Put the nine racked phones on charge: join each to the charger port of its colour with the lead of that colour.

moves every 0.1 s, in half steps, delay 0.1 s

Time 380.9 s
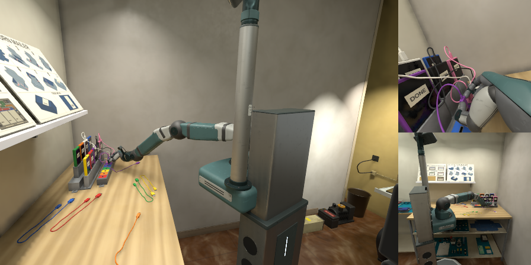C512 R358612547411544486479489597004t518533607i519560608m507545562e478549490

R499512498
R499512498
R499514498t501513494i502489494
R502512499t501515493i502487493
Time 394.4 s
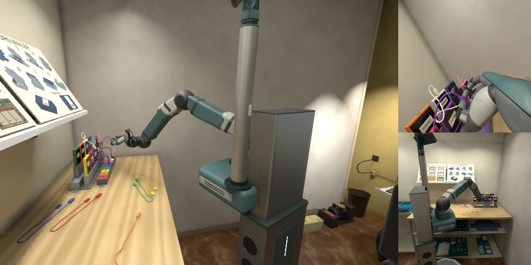C512 R370578532404524484481491598000t518536606i522558608m506545563e484511483

R467480461477494532500
R459494468485494523500
R456506480491494512500
R461512486
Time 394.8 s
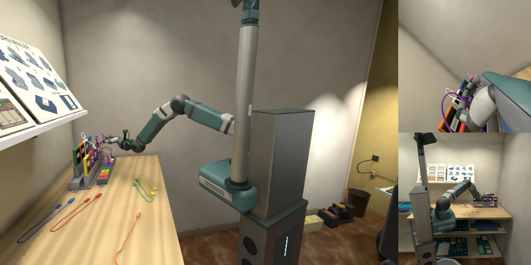C512 R362573524402501478478502598000t518536606i522558608m506545563e480516480

R478508493500498500500
Rt503513493i500487492m500500499
hold
hold
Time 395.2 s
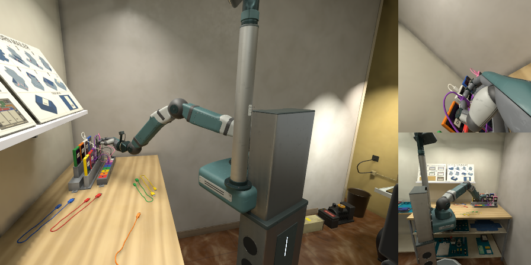C512 R358575522403500477477502597001t520536606i518559608m506545563e478521480

hold
hold
hold
R483498512504500501500
R465494526508502504500
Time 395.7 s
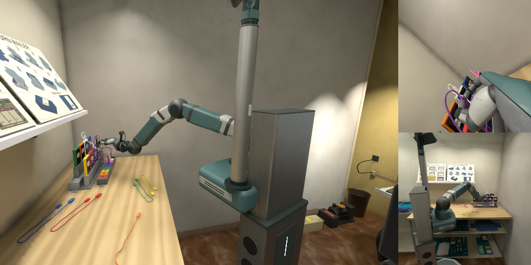C512 R358575523403500477477502597001t520536606i518558608m506545562e478521480

R455496535510502503500
R458496536510502503500
R461500533510502503500
R466506529509502501500
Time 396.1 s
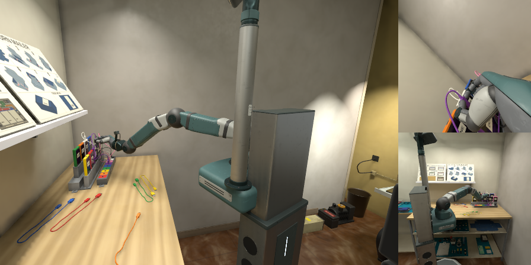C512 R347574530402500478478493597001t520536606i518558608m506545562e475536482

R480516520t500513492
R493522509
R499524503501500502500
R499522503
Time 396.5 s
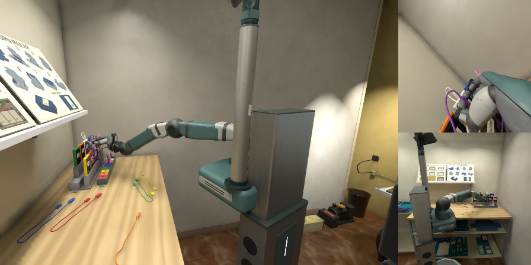C512 R344577533402500479479491597001t520536606i518558608m506545562e474545483

R499514503
hold
R502500499
hold
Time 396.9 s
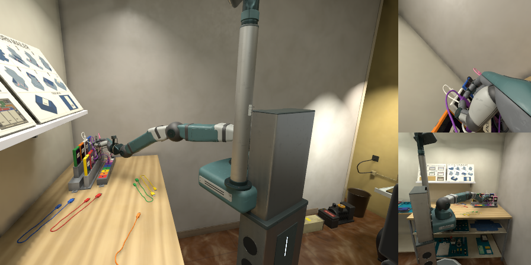C512 R344580533402500479479491597001t520536606i518558608m506545562e474549483

hold
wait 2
R500502500501500504500
R500504500502500506500
R500504500501500504500
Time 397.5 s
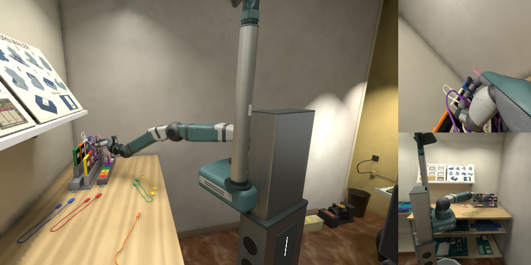C512 R344580533402499479479490597001t520536606i518558608m506545562e474550483

hold
R502502499
R500506500
R500508500
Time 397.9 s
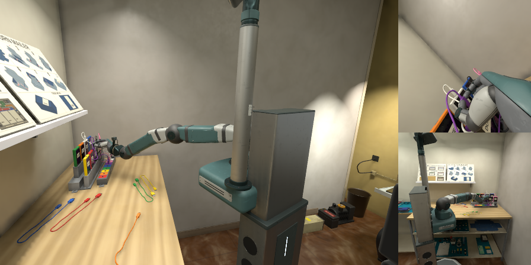C512 R344581533402497479479489597001t520536606i518558608m506545562e474553483

R500508500
R500508500
R500510500
hold
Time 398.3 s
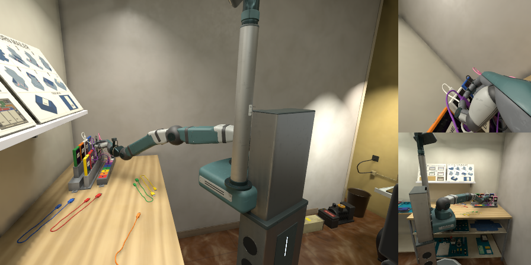C512 R344582533402497479479489597001t520536606i518558608m506545562e474554483

hold
hold
R500510500t500517489i503484490
R500514500t500518488i503483489
R500516500
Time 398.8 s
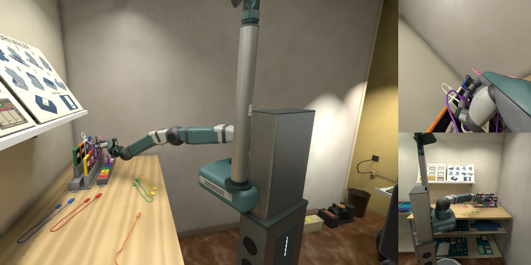C512 R344582533402497478479489597001t520536606i519558608m506545562e474554483

R500516500i503483489
hold
hold
hold
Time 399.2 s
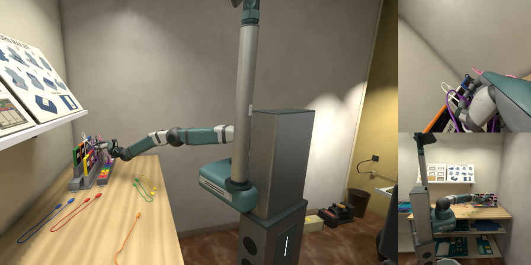C512 R344583532402497478479489597001t520536606i518559608m506545562e474556483

R498514501t500520488i504481488
R498516501t500521487i504480487
R500518500t501521486
R498520501i504479486
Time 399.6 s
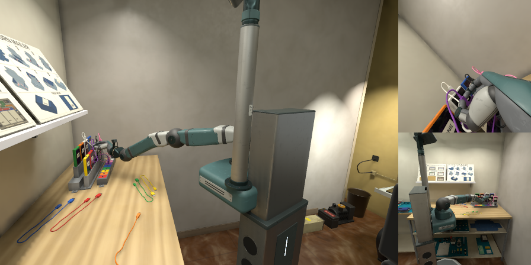C512 R344583533402497478479488597000t520537606i519559608m506545562e475557483

hold
hold
hold
hold
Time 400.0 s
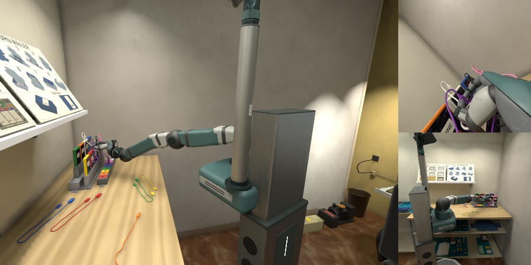C512 R344584533402497478479489597000t522537606i519559608m506545562e475559483

hold
hold
hold
R500508500
R500502500
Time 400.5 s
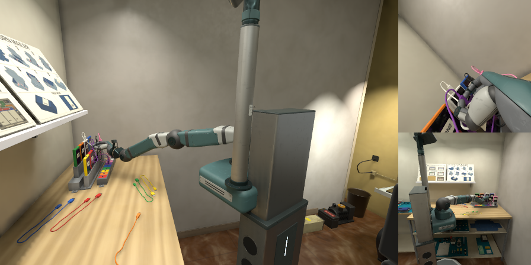C512 R344584533402497478479489597000t522537606i519559608m506545562e475559483

R500496500
R500492500
Rt498516490i503484490m500499503
Rt498505497i501495496m500498507
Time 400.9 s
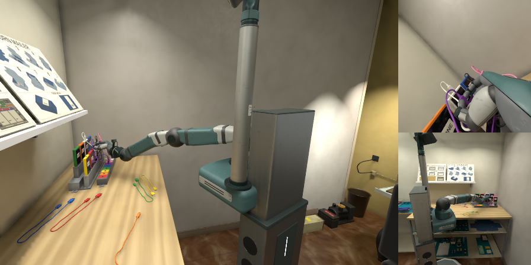C512 R344583533402498478479489597000t521537607i519559609m506545562e474556483

Rt497496500i499503499m500500508
Rt497495501i499504499m500500509
Rt497494501i499504500m500500502
R504500501t498492500i499506500m500500502
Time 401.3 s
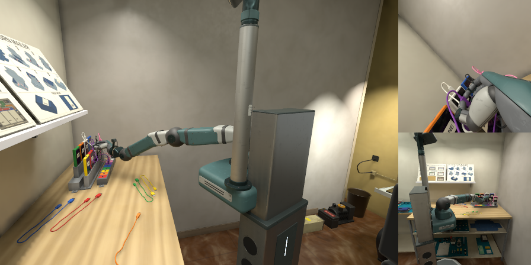C512 R344583533402497478479489597004t518533607i518562608m506544572e474556483

R522494507500502500500t498492499m500500502
R541488513500504500500t499493499i500503500m500500502
R559482517500506500500m500500502
R569482520500506500500t501501500
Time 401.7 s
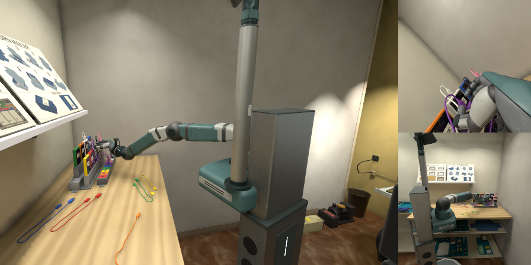C512 R348581534402497480480489597014t516526606i517566608m506544573e475546484

R581484519500508500500t501503500
R590486521500508500500
R597486522500510500500
R598488518500510500500
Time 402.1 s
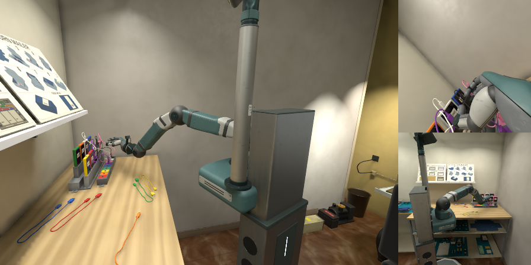C512 R365578539401497485486489598013t517527606i518566608m506544574e479527487

R584490514500508500500
R563492509500506500500
R534496505
R511498502
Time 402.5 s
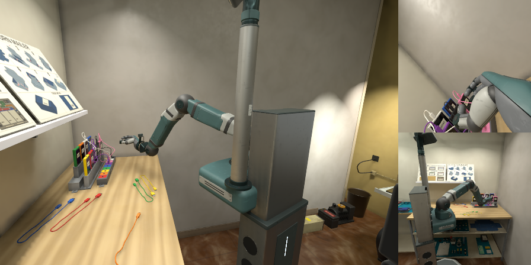C512 R383576542400498491492489599013t517527606i518566608m506544574e485515489

hold
hold
R501496472507498489500t500498501i500502500
R500490441513494476500
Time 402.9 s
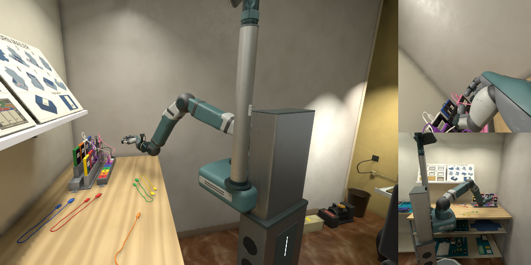C512 R385576542400499492492489599013t517527606i518566608m506544574e486513488

R501482415519490463500t500498500
R503480403522486456500
R505480396524484455500
R507482395524480455500
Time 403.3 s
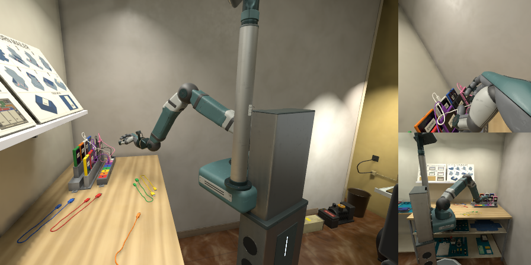C512 R386573524405527486480478595015t517526606i518568608m506544574e491497478

R505486396526478454500
R503492401527476456500
R498502405527474458500
R491512410526472461500
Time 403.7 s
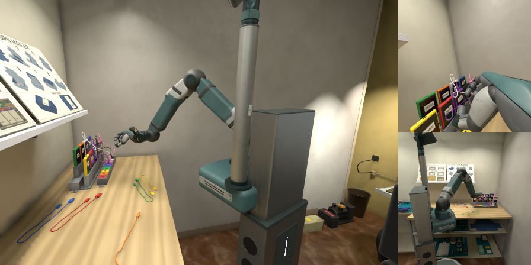C512 R388572503422559480456471585016t517526606i518568608m506544574e498486468

R482522415526470461500
R473530418527468463500
R463544422526466465500
R456554425524466466500
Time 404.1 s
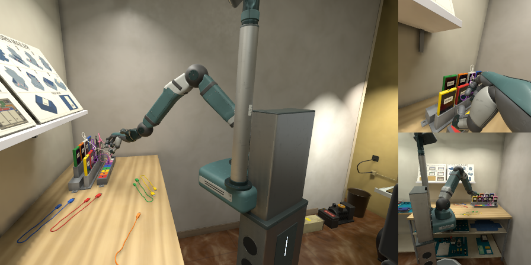C512 R384579485447582479430472566016t517526606i518568608m506544574e495486462

R451562428524466468500
R450566431524466472500
R449568429522466473500
R449568429520464474500
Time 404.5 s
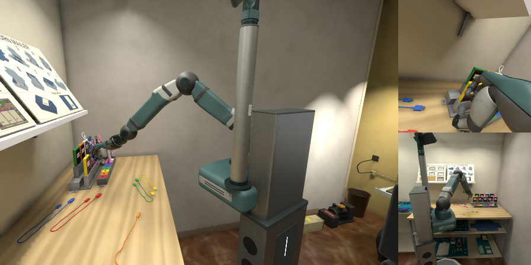C512 R375593470473595485410481540016t517526606i518568608m506544574e484498458

R453566428521464475500
R455568427520464478500
R462568435517468481500
R471568449514474484500
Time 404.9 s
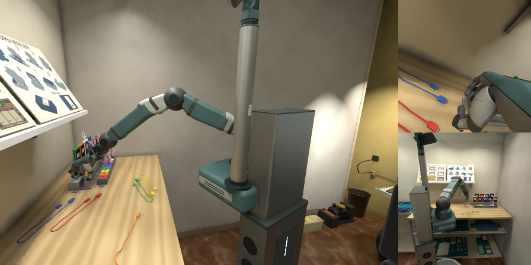C512 R367606457492600495401493516016t517526606i518568608m506544574e475511453

R485562471507484491500
R496552489
R499530498
R500510500
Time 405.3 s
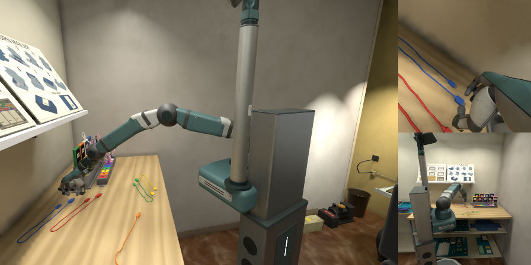C512 R363621450501600501400501503016t517526606i518568608m506544574e469526450

hold
hold
hold
R489508500500498500500t500501500i500499499
R478516499503496501500t500503500i500497499m500500498
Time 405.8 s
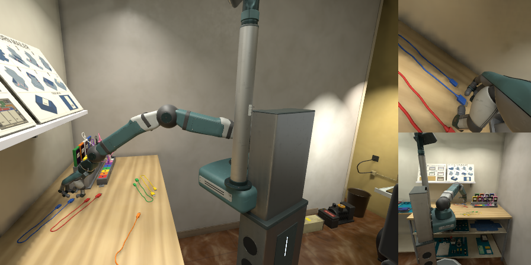C512 R363621450500600500400500503016t517526606i518568608m506544574e469526450

R478522499t500501500i500499500m500499500
R487522500t500502499i500498499m500500499
R494520500t500502500i500498500m500500501
R496520501t500501500i500499500
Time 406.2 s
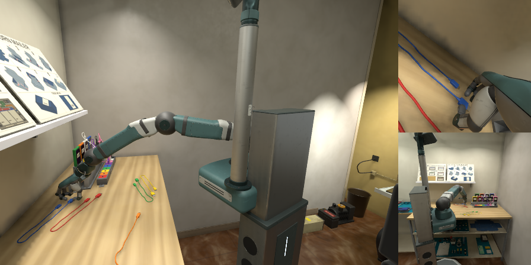C512 R359625450500600502400500501013t517527606i518567607m506543574e468534450

R500514500t500502500i500497500m500500498
Rt500499500i500500501m500500501
Rt500502500i500498500m500500499
Rt500503499i500497499m500500497
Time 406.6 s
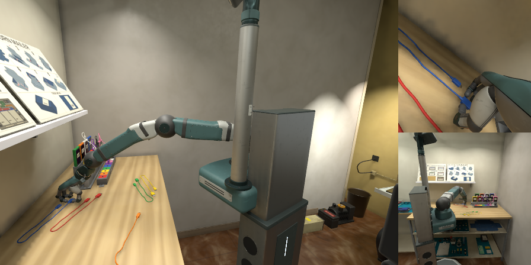C512 R359628450499600502400499501010t517529606i518564607m506543573e467537450

hold
Rt500503500i500497500m500500497
Ri500498500m500500497
Rt500502500m500500497
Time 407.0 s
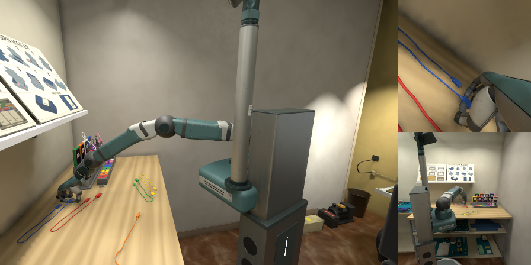C512 R359628450499600502400499501005t517532605i518562606m506544569e467537450

Rt500503500i500498500m500500497
Rm500500497
Ri501497500m500500497
R500500500t501503499m500500497
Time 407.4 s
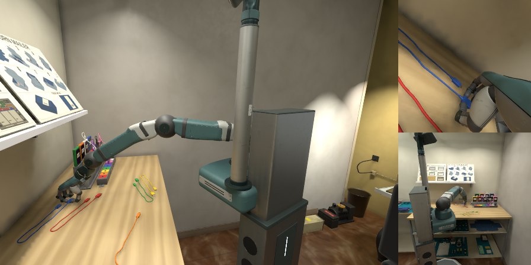C512 R359628450499600502400499501004t517533606i518561606m506544565e467537450

Rm500501498
R500500500i500496499
Rm500501499
hold
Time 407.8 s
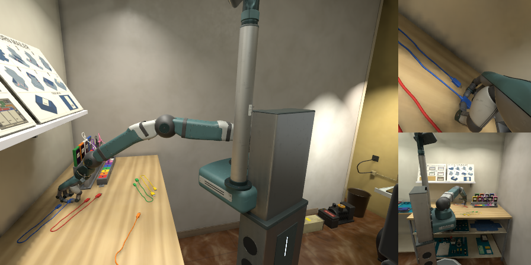C512 R359628450499600501400499501004t518533606i518561607m506544563e467537450

hold
R501500502
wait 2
R500500500508488499500t500503499i500497499
R500502500516478498500t500502499i500498499m500500501
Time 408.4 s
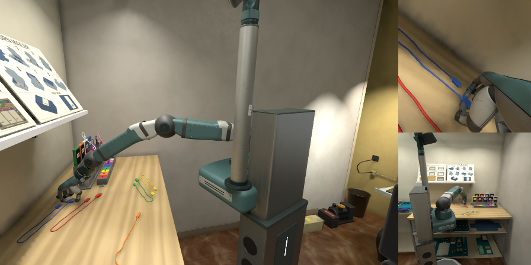C512 R359627450499600502400499500004t518533606i518560607m506545563e467537450

R500502500522472501500m500500502
R501502497524468502500t500502500i500498500m500499503
R501502497525466504500t500501500m500499503
R501502497526466508500i500499500m500499503
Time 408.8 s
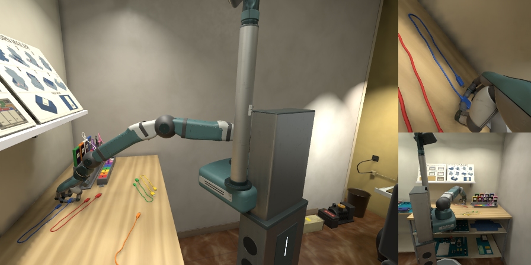C512 R358627451496598518402500478004t518533606i518561607m506544565e467537450

R501504497527466509500m500500503
R501504497527466509500
R502504499527468511500m500500502
R502504499526470514500
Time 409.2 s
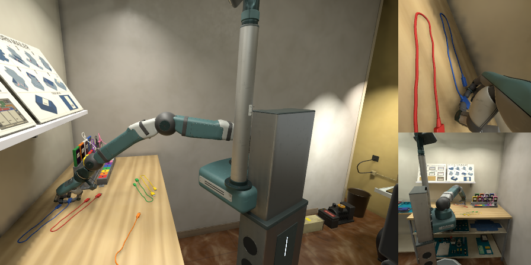C512 R358627451482592535411500455004t518533606i518561607m506544568e468534448

R502504499524474515500
R500504500519480512500
R501504502511490507500m500500501
hold
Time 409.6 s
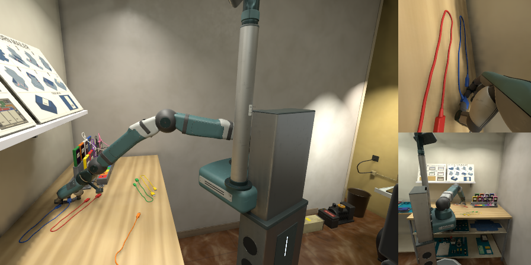C512 R357626451467583545420500440004t518533606i518561607m506543569e468531447

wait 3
Rt500503499i501496499
Rt500508497i501492496m500500499
Rt501512495i503488494m500500497
R500500500t501512494i502488494
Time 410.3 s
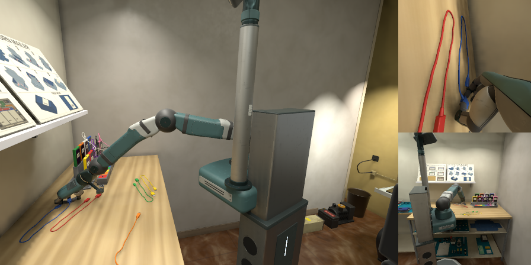C512 R357626451467583545420500440004t517533606i518561607m506543569e468531447

R500480500m500500497
R502456499t501512494m500500497
R508434499m500500497
R519422493
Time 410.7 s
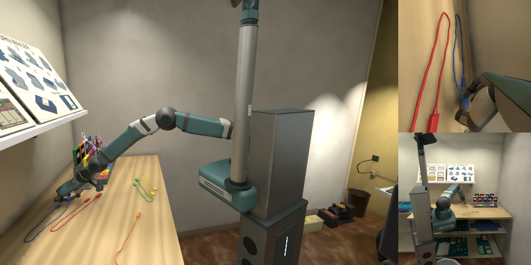C512 R357622451467583545420500440003t518533606i518560607m507544566e469527447

R537418485497500499500m500501498
R554418478497500497500
R563418475496500495500
R567418474496500495500
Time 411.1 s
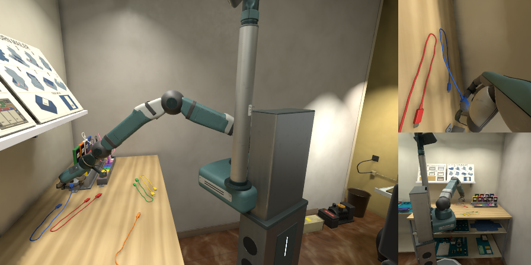C512 R365605448467584544420500440004t518533606i518560607m507544563e476509446

R568418477497500497500
R568414482497500497500
R565412487496500495500
R561408491
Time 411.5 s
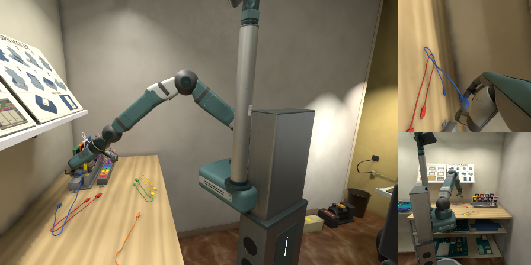C512 R381585443468585541420500439004t518533606i518560607m507545563e493486445

R557406499499502496500
R553404506
R549402512499502498500
R544400516499504498500
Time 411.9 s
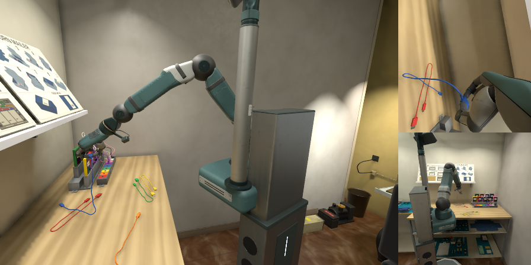C512 R393565442470586541420500440004t517533606i518560607m507545563e510474445

R543400519
R545400518500504500500
R545400518
R545400518499504498500
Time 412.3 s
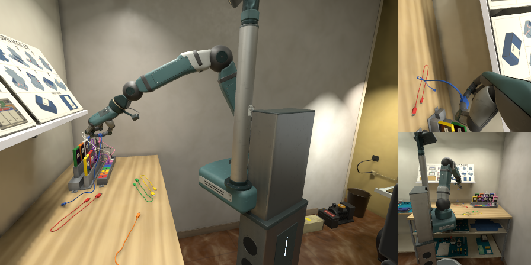C512 R403543446471586541419500442004t517533606i518560607m507545563e525467447

R542402517
R541402519500504500500
R537402525500504500500
R531404533500506500500
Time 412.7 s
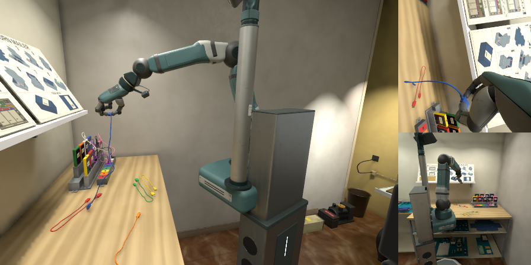C512 R412522449472586542417500444004t517533606i518560607m507545563e538464447

R516416550500510500500
R501432568501514502500
R484454585501518504500
R471474598499520504500
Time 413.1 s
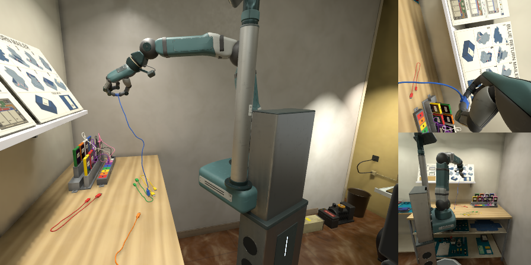C512 R415505461474586544413499451004t517533606i518560607m507545563e539464449

R465492604502520506500
R464500607502518506500
R467504610502518506500
R472504612502518506500
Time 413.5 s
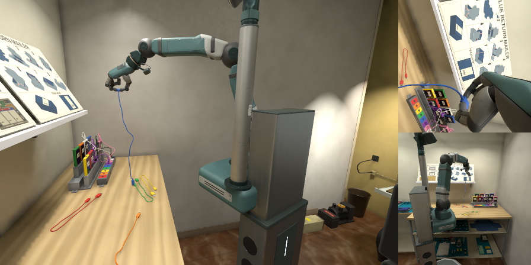C512 R408503479478585547407496462004t517533606i518560607m507545563e532466451

R477504613502518506500
R483504611502518506500
R487504611502518506500
R491504612504516505500
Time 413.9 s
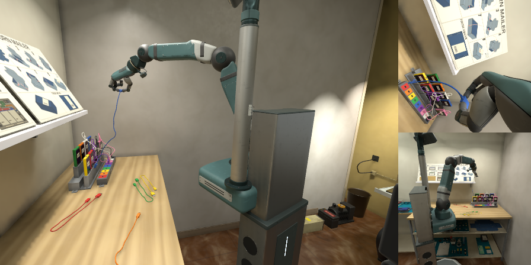C512 R402504506482584551403493477004t517533606i518560607m507545563e521470459

R494504613504516505500
R498504613504518505500
R504504611504516505500
R508502612504516505500
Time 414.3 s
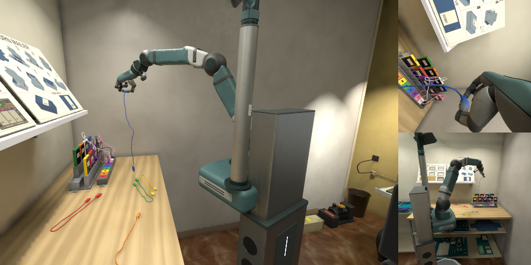C512 R401505529486583554401490489004t517533606i518560607m507545563e514474468

R513502612504516505500
R515504612504516505500
R519502610504516505500
R522502609503516503500
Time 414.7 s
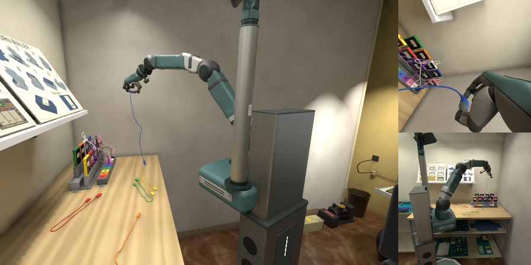C512 R404505553490581558401487501004t517533606i518560607m507545563e509481478

R527502609503516503500
R530504606503516503500
R532502599503514503500
R532502588503512503500
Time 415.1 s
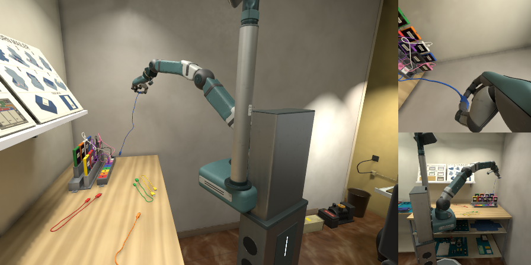C512 R409506576495580560402485512004t517533606i518560607m507545563e505490489

R528502571503510503500
R520502550503508503500
R512500528
hold
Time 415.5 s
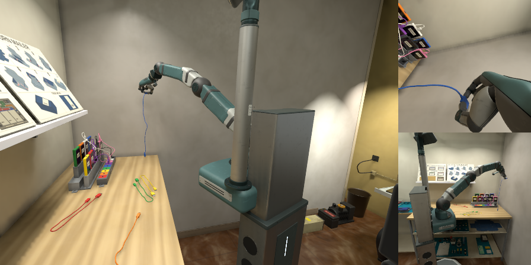C512 R414506589498579561403483518004t517533606i518560607m507545563e504497496

hold
hold
hold
hold
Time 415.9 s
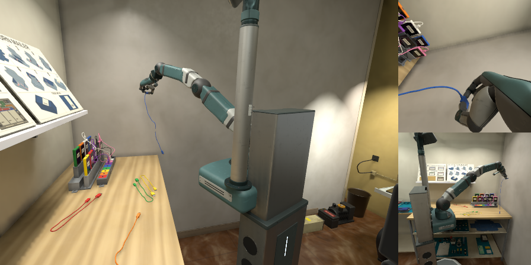C512 R415506590498579562403483519004t517533606i518560607m507545563e504497496

hold
hold
hold
hold
